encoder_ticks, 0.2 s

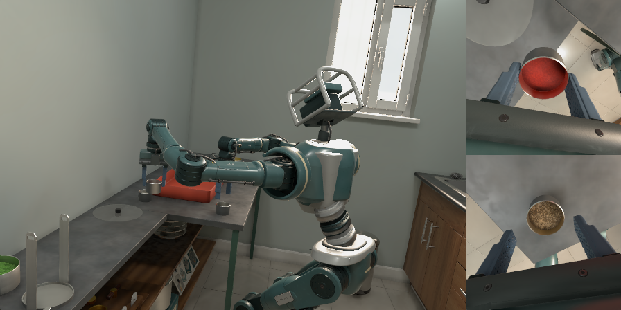R joints 92 -10 -86 81 -88 95 79, 365 143 86, -1 -1 -100, 21 -98 1, 78. L joints 93 65 -77 86 -90 107 -17, 473 417 146, -1 1 -100, -62 -79 0, 59. Torso joints 243. Base. Camera -579 1255 545, 62 -76 -20, -76 -65 10
3098,1932,1073,2966,1046,3128,2945,78,3109,2785,1173,3023,1025,3263,1855,59,243,0,0,2048

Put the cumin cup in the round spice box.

3095,1932,1069,2969,1041,3122,2948,78,3109,2758,1176,3026,1029,3264,1885,51,243,0,0,2048
